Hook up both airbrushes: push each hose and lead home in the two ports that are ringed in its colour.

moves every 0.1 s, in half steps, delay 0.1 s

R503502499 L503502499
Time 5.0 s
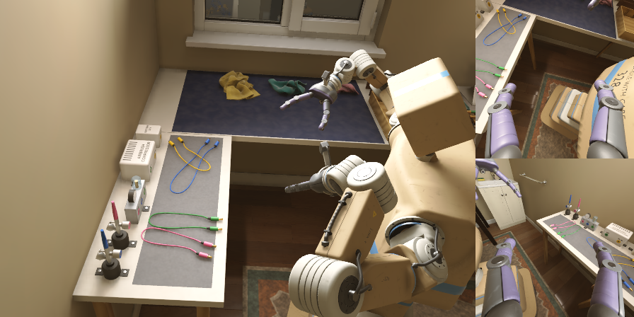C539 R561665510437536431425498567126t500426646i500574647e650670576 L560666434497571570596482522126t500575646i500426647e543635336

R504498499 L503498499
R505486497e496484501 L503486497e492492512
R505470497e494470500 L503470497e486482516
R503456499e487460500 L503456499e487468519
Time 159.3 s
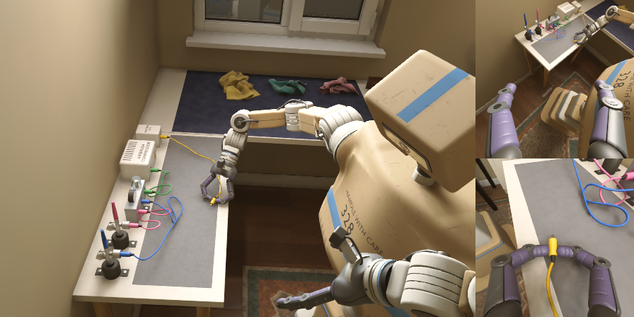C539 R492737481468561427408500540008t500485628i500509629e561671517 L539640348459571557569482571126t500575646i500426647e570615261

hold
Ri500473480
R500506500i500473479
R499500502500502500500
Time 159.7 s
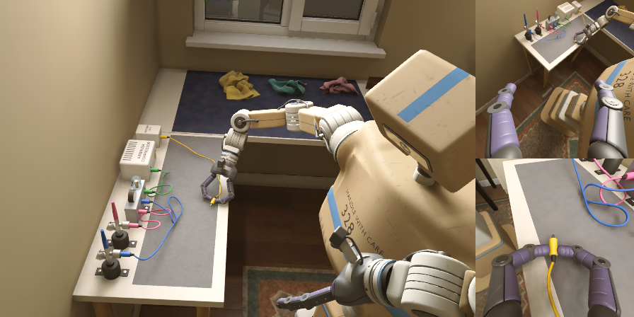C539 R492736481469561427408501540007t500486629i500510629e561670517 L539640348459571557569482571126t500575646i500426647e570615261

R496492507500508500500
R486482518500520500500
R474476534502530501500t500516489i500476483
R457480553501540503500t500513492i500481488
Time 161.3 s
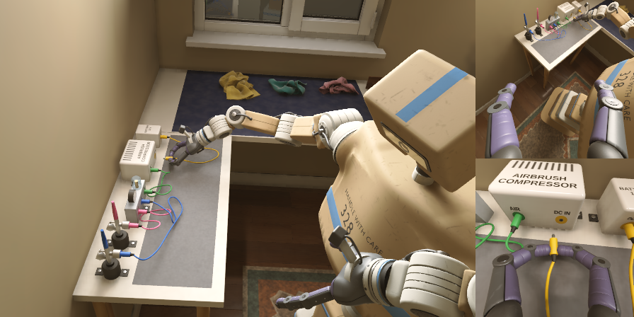C539 R448730529421561496496502600007t500487630i500510631e553680509 L539640348459571557569482571126t500575646i500426647e570615261

R489500503502506501500t500517487i500474481
Rt500514490i500479486
Rt500511493i500484491
R501500498t500510493i500485491
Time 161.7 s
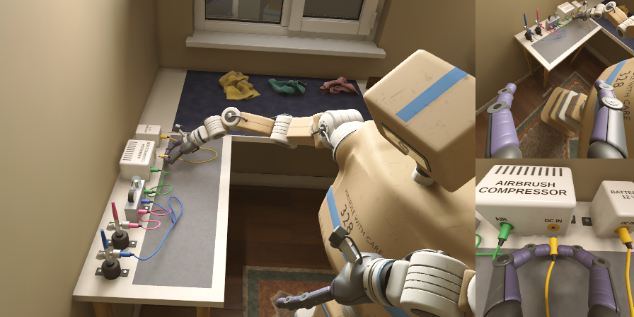C539 R445730531421561501502501600007t500487630i500510631e551680507 L539640348459571557569482571126t500575646i500426647e570615261

hold
hold
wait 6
R498498499501506498500t500513491i500482489
R494496498501510498500i500481488
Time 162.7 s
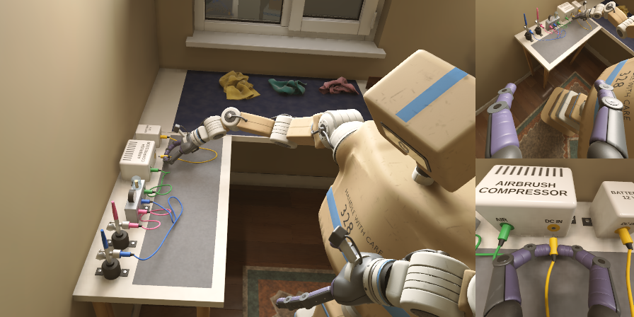C539 R445730531421561501502501600007t500486630i500510631e550680507 L539640348459571557569482571126t500575646i500426647e570615261

R492496497500510500500
R494496498
R494498498
R492500499
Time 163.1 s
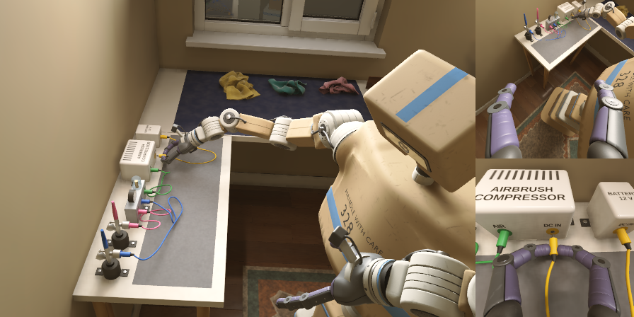C539 R443729531421561506508501600007t500486630i500510631e550681506 L539640348459571557569482571126t500575646i500426647e570615261

R492500499
R492500499
R492498499
R490498499500500500500t500516489i500477485
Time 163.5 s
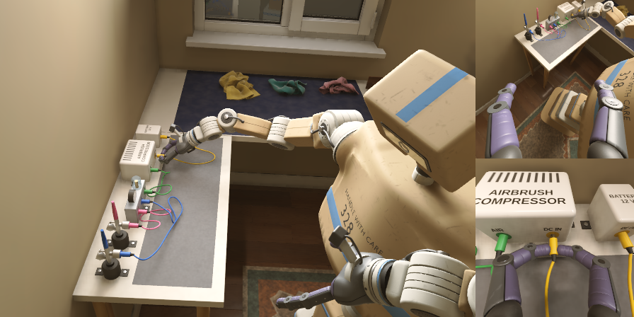C539 R441729531421561506508501600007t500486630i500510631e548681506 L539640348459571557569482571126t500575646i500426647e570615261

R489498501t500518487i500474481
R492498499t500520484i500471477
R492498499t500522482i500468473
Rt500524480i500466470
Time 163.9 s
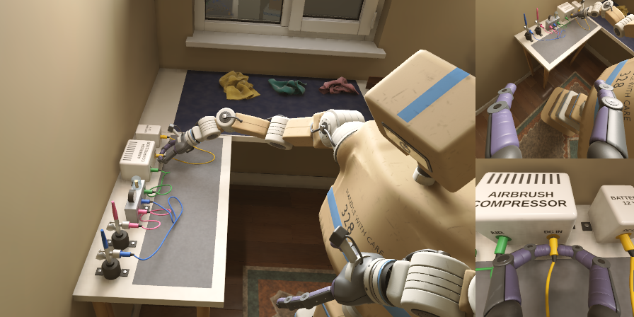C539 R440729531422562505508501600007t500487630i500510630e546680505 L539640348459571557569482571126t500575646i500426647e570615261

Rt500525479i500465468
hold
hold
R489498501
R485498499
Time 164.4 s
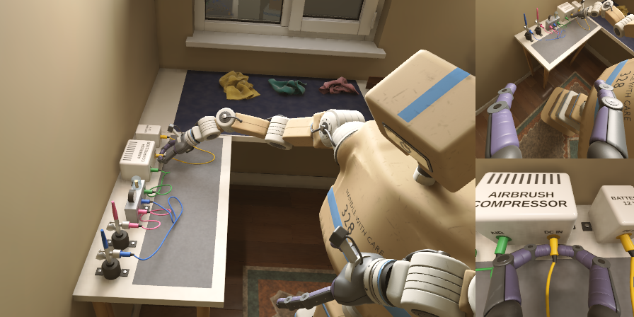C539 R440729531422562505508501600007t500487630i500511630e546680505 L539640348459571557569482571126t500575646i500426647e570615261

R485498499
R487498500
Ri500464466
hold
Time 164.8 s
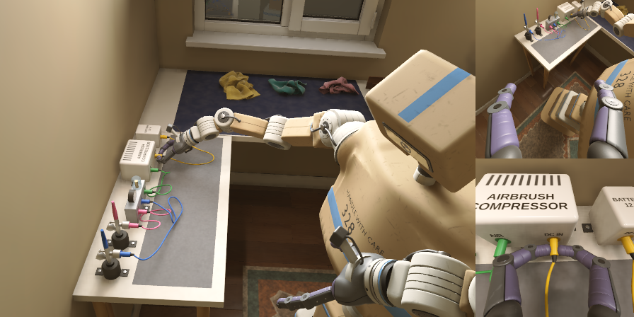C539 R439729531422562506508501600007t500487630i500511630e544680505 L539640348459571557569482571126t500575646i500426647e570615261

R487496500
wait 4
R494498500
R500498500t500520486i500470477
R502498501t500507496i500488494
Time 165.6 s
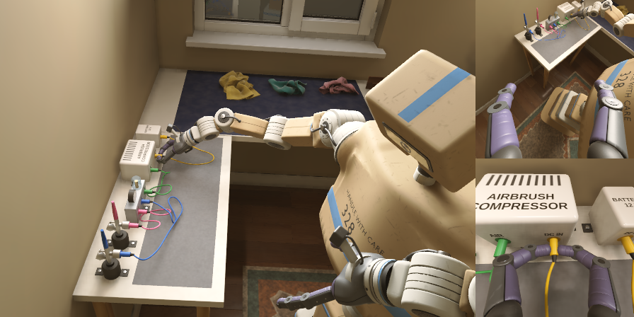C539 R439729531422562506508501600007t500487630i500511630e544680505 L539640348459571557569482571126t500575646i500426647e570615261

Rt500499500i500500501
Rt500497499i500503500
Rt500495499i500505500
Rt500494500i500508500
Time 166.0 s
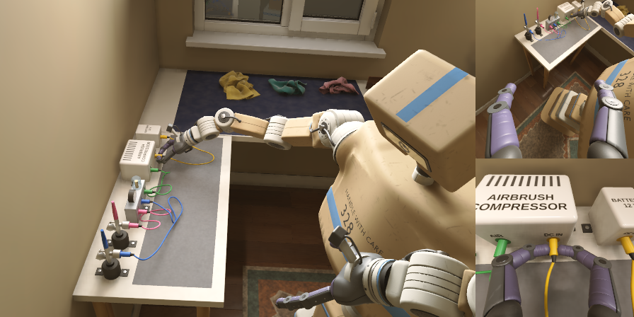C539 R439729531421562506508501600011t500485630i500512631e545680505 L539640348459571557569482571126t500575646i500426647e570615261

Rt500496501i500507500
R503500499t500499501i500504500
Rt500501500
hold
hold
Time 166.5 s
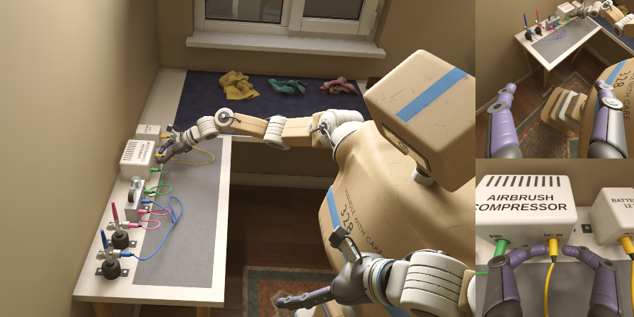C539 R439729531421562506508501600021t500481630i500518631e545680505 L539640348459571557569482571126t500575646i500426647e570615261

hold
R511492499t500488502i500512500e511494512
R521480499t500487502
R537462497t500489501
R551444498t500496499
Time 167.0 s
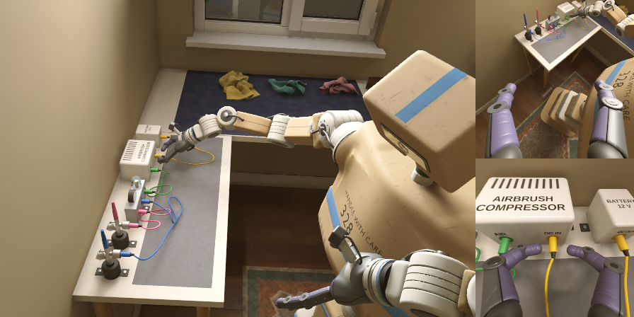C539 R442726531421562506508501600040t500471632i500528631e548680507 L539640348459571557569482571126t500575646i500426647e570615261

R560430497
R562424497t500500499
R549440499
R532462500
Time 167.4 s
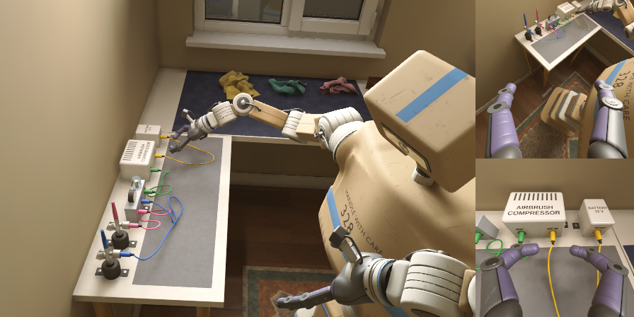C539 R454712530421561506508501600045t500469630i500530631e561678512 L539640348459571557569482571126t500575646i500426647e570615261

R517480499
hold
R503500499
hold
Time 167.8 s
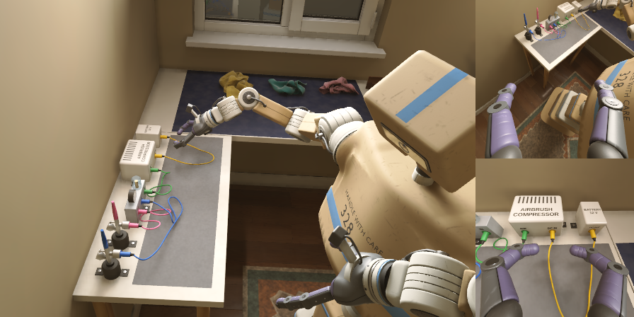C539 R457708530421562506508501600045t500469630i500530631e564677513 L539640348459571557569482571126t500575646i500426647e570615261

hold
hold
hold
hold
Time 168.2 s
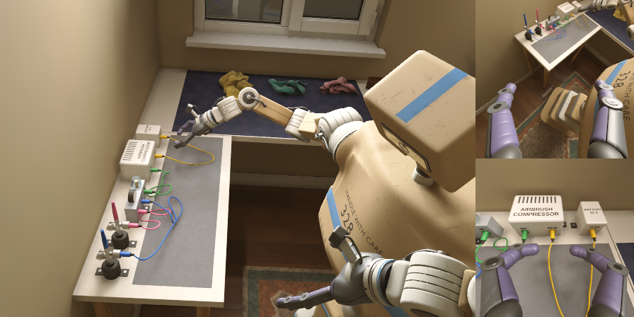C539 R457708530421562506508501600045t500469630i500530631e564677513 L539640348459571557569482571126t500575646i500426647e570615261

hold
hold
hold
hold
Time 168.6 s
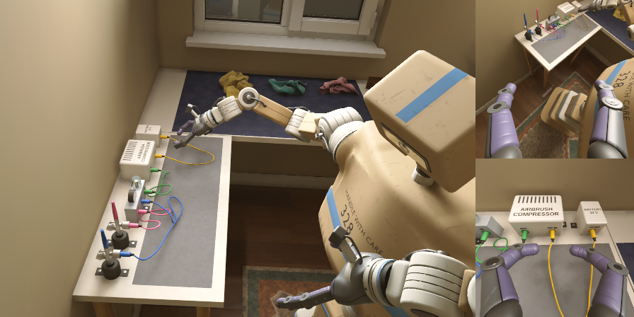C539 R457708530421562506508501600045t500469630i500530631e564677513 L539640348459571557569482571126t500575646i500426647e570615261

done
